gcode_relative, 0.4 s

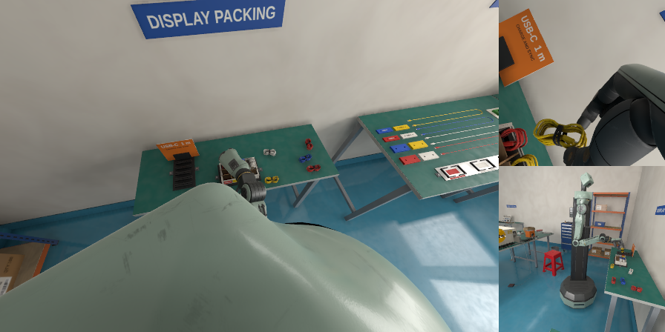R 243 464 945, 37 57 -73, -24 82 52, 16, tips 20 32 149, 20 80 150, 9 54 76, -14 52 67. Base. Head 56 59. Camera 68 56 1597, 29 43 -85, 83 -56 0

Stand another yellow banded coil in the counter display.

G91 G1 X-7.2 Y-18.7 Z-4.4 A-2.7 B-19.3 C12.9 S0.8
